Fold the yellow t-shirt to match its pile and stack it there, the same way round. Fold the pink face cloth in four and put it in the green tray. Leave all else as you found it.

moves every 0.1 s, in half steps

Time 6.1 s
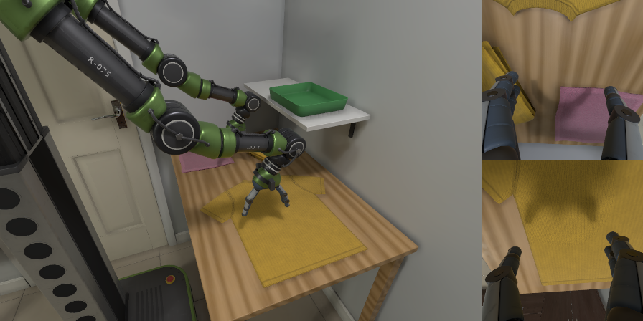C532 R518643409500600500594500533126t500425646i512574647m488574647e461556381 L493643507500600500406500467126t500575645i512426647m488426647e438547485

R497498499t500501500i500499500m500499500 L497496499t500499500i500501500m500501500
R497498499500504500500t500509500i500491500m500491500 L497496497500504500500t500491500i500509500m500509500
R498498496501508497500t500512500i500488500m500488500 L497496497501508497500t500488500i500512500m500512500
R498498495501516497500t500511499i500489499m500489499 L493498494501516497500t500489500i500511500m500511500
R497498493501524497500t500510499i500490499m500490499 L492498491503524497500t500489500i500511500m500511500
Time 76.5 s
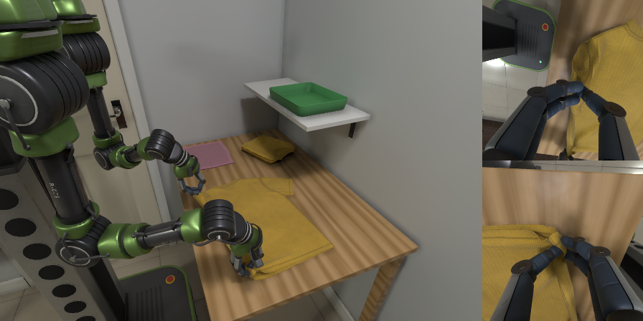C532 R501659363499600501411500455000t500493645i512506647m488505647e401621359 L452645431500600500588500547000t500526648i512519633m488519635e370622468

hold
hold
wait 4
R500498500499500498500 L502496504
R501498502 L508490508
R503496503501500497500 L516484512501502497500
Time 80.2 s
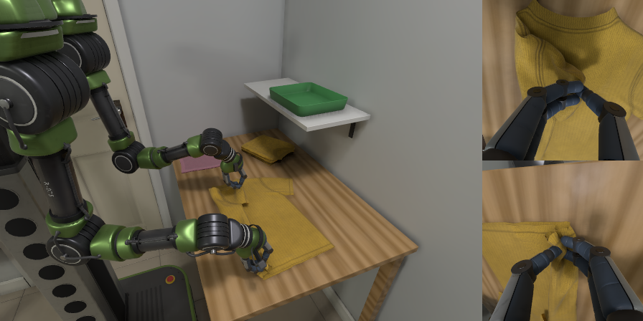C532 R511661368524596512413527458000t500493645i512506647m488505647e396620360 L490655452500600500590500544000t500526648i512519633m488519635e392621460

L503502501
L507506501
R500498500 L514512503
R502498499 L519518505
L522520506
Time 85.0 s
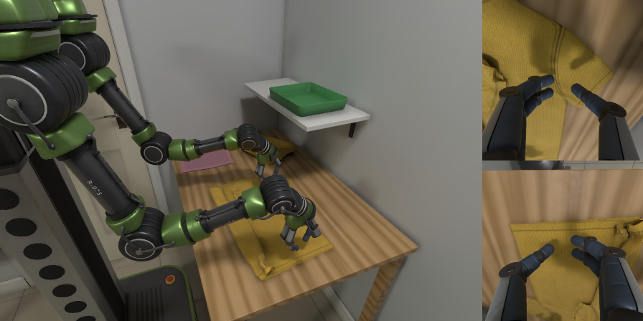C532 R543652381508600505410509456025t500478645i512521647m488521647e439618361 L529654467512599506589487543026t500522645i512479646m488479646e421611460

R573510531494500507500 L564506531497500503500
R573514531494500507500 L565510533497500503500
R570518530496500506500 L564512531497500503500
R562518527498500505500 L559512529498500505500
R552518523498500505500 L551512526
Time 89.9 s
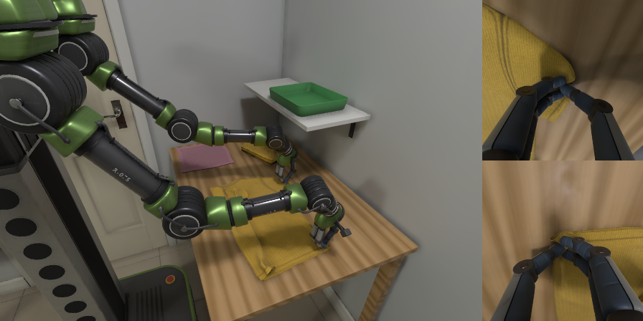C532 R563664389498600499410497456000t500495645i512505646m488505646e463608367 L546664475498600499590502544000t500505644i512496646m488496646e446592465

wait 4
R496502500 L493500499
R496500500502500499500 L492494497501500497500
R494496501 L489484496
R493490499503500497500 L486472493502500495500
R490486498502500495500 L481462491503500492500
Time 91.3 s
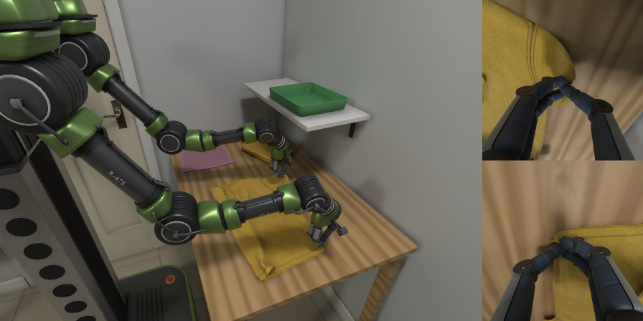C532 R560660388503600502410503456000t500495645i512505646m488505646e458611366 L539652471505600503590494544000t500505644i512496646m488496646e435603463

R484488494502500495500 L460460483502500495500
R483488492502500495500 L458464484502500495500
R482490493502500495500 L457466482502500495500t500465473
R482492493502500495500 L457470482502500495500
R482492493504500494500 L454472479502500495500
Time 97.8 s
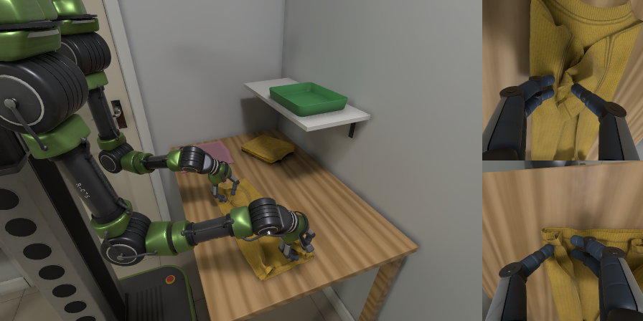C532 R541660378523597511413525457029t500476645i512522646m488522646e427621359 L484659445520597510587477543029t500524645i512478646m488478646e378622463

R493496499496500511500t500497500i500503500m500503500 L493498499495500509500t500503500i500497500m500497500
R492496497496500511500t500501500 L493498499495500509500t500499500
R492496497494500511500 L493498499495500509500t500496499i500503500m500503500
R493496499494500511500 L492496497497500508500t500492498i500506499m500506499
R493498499494500511500 L492496497497500508500t500490497i500508498m500508498
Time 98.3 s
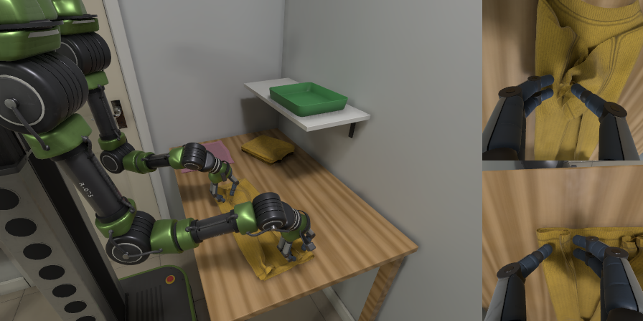C532 R540660378515599508411517457031t500476645i512523647m488523646e430621360 L483659445514599507589484543023t500520644i512480646m488480646e379622462

Lt500502501i500498500m500498500
Lt500506502i500496501
hold
hold
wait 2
R498498501499500503500 L498500501499500503500
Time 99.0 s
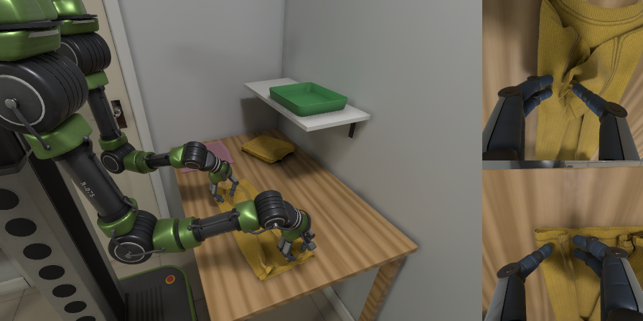C532 R539660377512599506411514456031t500476645i512523647m488523646e432620360 L482658444513599506589486544029t500524646i512478647m488477646e380622462

R498498501498500505500 L497500499496500506500
R497498499496500511500 L496498500495500509500
R496500500493500514500 L493498499492500512500
R495498498491500515500 L490498498493500514500
R492498497491500515500 L487498495492500517500
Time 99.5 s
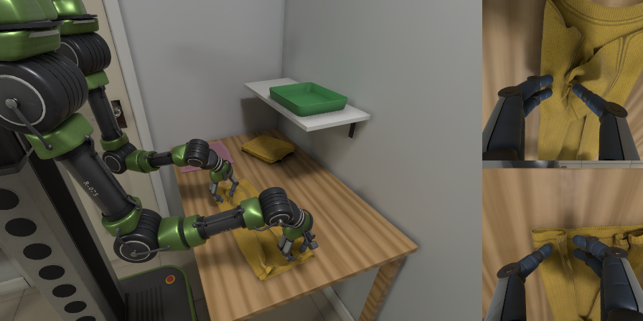C532 R539660377505600503410506456031t500476645i512523647m488523646e435619360 L482658444506600503590493544030t500524646i512478647m488477646e382622461

R489498496492500517500 L486498493492502517500
R487498495492500517500 L483498492492500517500
R484498494493500514500 L482500493494500516500
R481498491493500514500 L479500492493500514500
R476498491495500513500 L474498490494500511500
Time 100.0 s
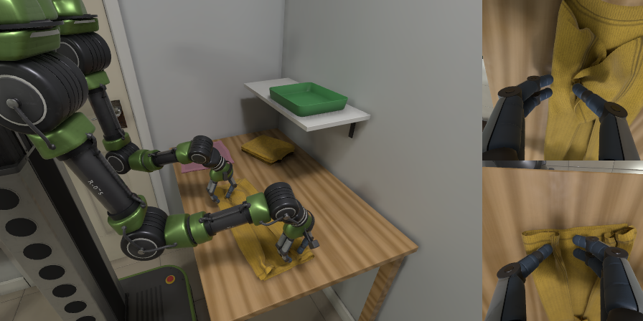C532 R536660376495600498410494456031t500476645i512523647m488523646e439619361 L478659442495600498590506544030t500524646i512478647m488477646e385622460

R474496490495500513500 L471496489494500511500
R474496490496500511500 L473498488496500511500
R478496490495500509500 L476498491495500509500
R486498493
R492498497
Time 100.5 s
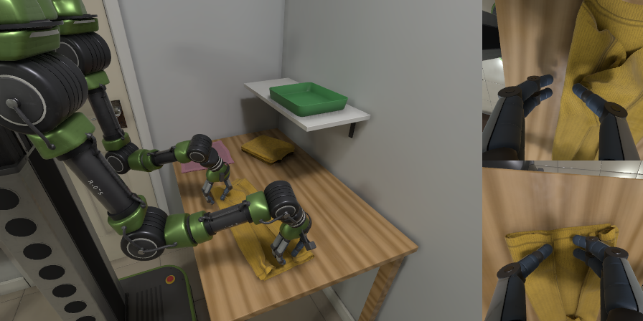C532 R532660374487599494411486456031t500476645i512523647m488523646e439619361 L473658440488599494589513543030t500524646i512478647m488477646e384622460

hold
hold
hold
R496492502501498497500t500498500i500502500m500502500 L498494501503494497500t500502500i500497500m500498501
R495486502503494497500 L496488502504486494500
R492478506504488494500 L498482505509474490500i500498500m500498500
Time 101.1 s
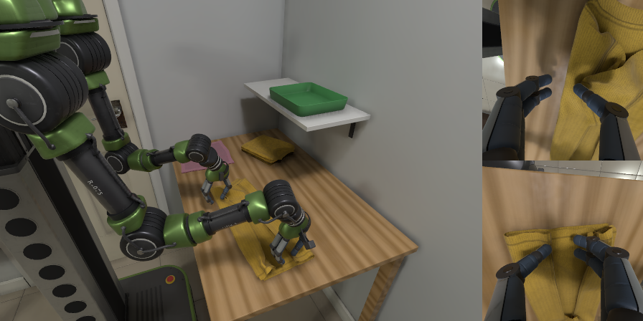C532 R531659374488599495412487455034t500474645i512525647m488525647e438619361 L473657440490599495587511547033t500526646i512475647m488476647e384622461

R490470507505482491500 L500476509511464486500
R487462510507476490500 L502472514514452481500
R484458514508472488500 L506468519513444475500
R481458517508470488500 L510470524511438471500
R480462520508470488500 L514474531511436469500
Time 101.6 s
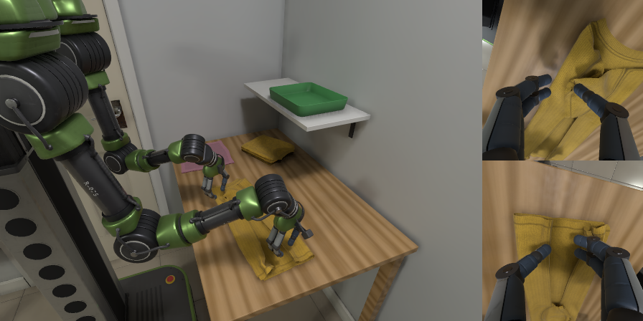C532 R529651376497600498421496439034t500474645i512525647m488525647e435620360 L475652444506600502565494576034t500526646i512475647m488475646e383622460

R477470521507470490500 L519478538508434468500
R475476524507468490500 L525482546506434464500
R474482525505468491500 L532484554503434462500
R471484528505468491500 L540486561500434461500
R469486529503470492500 L544486566498436460500
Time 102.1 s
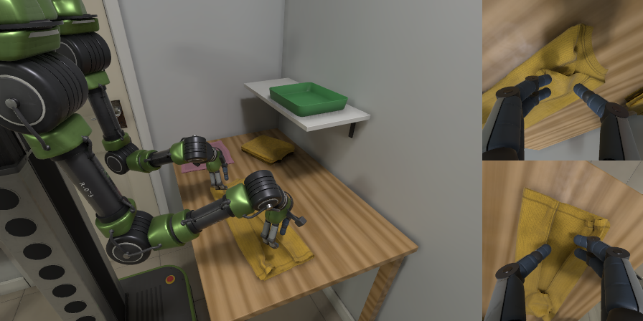C532 R524647381503600502436504423034t500474645i512525647m488525647e430621360 L482648454528595513520481596034t500526646i512475647m488475646e385622460

R466486532503470492500 L548488569493436459500
R464488533502470490500 L548490571490436458500
R462490534502470490500 L548492571488438457500
R460490537500470491500 L547494567483438457500
R458490538501470493500 L545496563481440456500
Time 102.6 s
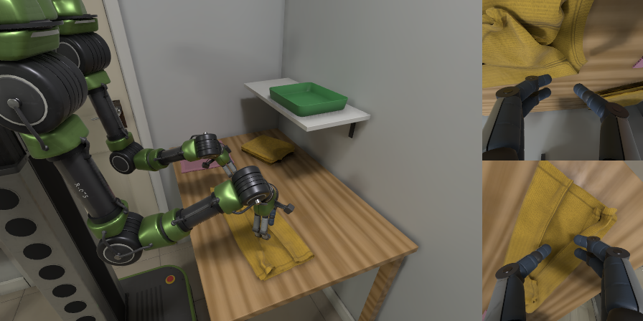C532 R517645388509599504454508411034t500474645i512525647m488525647e424621360 L493646469547585523471491595034t500526646i512475647m488475646e389621459

R457490541501470493500 L546498561478442455500
R457490541501470493500 L546500561476444456500
R456492543499470494500 L549500562474444455500
R456494545499468494500 L548502564469446455500
R455496548499468494500 L549502562467448454500
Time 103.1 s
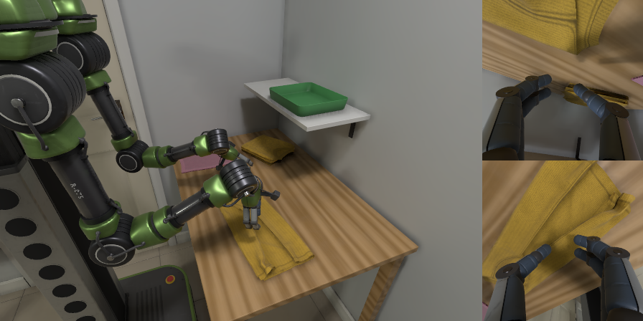C532 R508643397513599507475510404034t500474645i512525647m488525647e419622360 L503646482562573530438522575034t500526646i512475647m488475646e395620460

R454496549498468495500 L548502560465450454500
R454496551498468495500 L543500553463450455500
R455496552498468495500 L539500549461452456500
R455498557498468495500 L530500539456454460500
R454498559498468495500 L521502528453456464500
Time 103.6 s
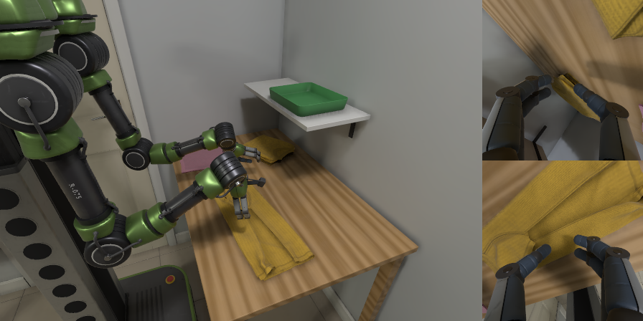C532 R500643408516598508498508400034t500474645i512525647m488525647e415622359 L512647492571561535430559540034t500526646i512475647m488475646e399619463

R450500566496466495500 L512500517450456470500
R448502571496466495500 L503500507448456475500
R447504578496464495500 L498500501444456483500
R444506581496464495500 L494504496443456490500
R444506586496464495500 L492504492439454496500
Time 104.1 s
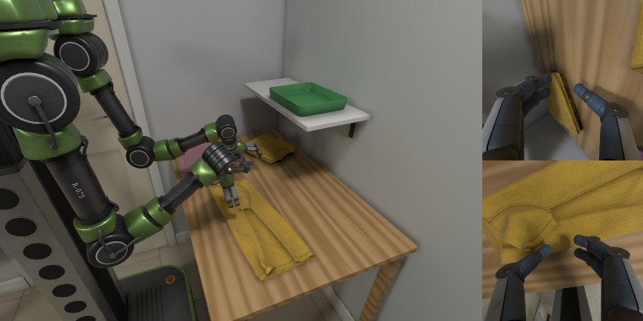C532 R489644423517598508523504403034t500474645i512525647m488525647e415622359 L513647493569563534435576492034t500526646i512475647m488475646e401619465

R444506586496464495500 L490506491440452502500
R444508588496464495500 L488506488440448507500
R446508585496466495500 L488506488440446509500
R451510583496466495500 L487506486442444512500
R454510579497466497500 L488506488443444514500
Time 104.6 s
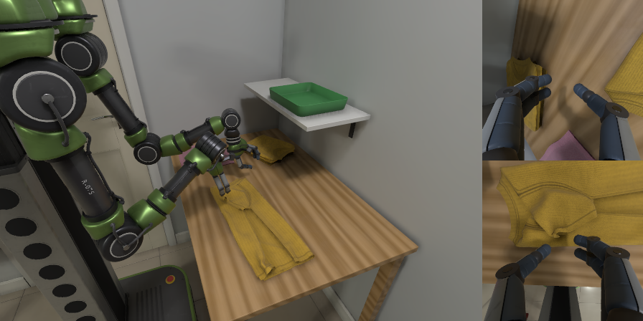C532 R478646441519598509546499411034t500474645i512525647m488525647e418622363 L510650491554580527446558439034t500526646i512475647m488475646e407617469

R459512570495468498500 L487508486445442515500
R463512564495468498500 L487508486450438515500
R467514558495470498500 L484508483452436521500
R471516554496470500500 L482508479456434524500
R473520549495472502500 L481508478457434527500
